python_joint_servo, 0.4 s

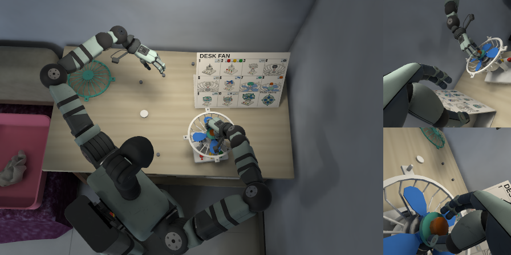R joints 124 22 51 101 18 -24 -76, 481 4 184, -1 2 -100, 18 98 2, 38, tips 13 14 104, 20 65 105, 5 65 105, -8 33 55. L joints 171 65 6 94 13 -62 -97, 462 335 313, 16 -36 -92, -33 86 -39, 53, tips 12 -6 104, 20 -72 105, 5 -72 105, -8 -34 55. Torso joints 700. Base. Camera -7 -260 1580, 29 23 -93, 71 -70 5
right.servo_j([2.159, 0.389, 0.889, 1.754, 0.309, -0.413, -1.334])
right.gripper.move(0.038)
right.move_thumb(0.013, 0.014, 0.104)
right.move_index(0.020, 0.065, 0.105)
right.move_middle(0.005, 0.065, 0.105)
right.move_ring(-0.008, 0.033, 0.055)
left.servo_j([2.978, 1.142, 0.099, 1.634, 0.232, -1.090, -1.689])
left.gripper.move(0.053)
left.move_thumb(0.012, -0.006, 0.104)
left.move_index(0.020, -0.072, 0.105)
left.move_middle(0.005, -0.072, 0.105)
left.move_ring(-0.008, -0.034, 0.055)
torso.move(0.700)
base.move(0.000, 0.000, 0.000)

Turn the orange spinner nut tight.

right.servo_j([2.076, 0.110, 0.722, 1.276, 0.090, -1.205, -1.951])
right.move_thumb(0.012, 0.013, 0.104)
left.servo_j([2.981, 1.143, 0.098, 1.635, 0.234, -1.090, -1.689])
left.move_thumb(0.012, -0.007, 0.104)
left.move_index(0.020, -0.073, 0.105)
left.move_ring(-0.008, -0.034, 0.056)
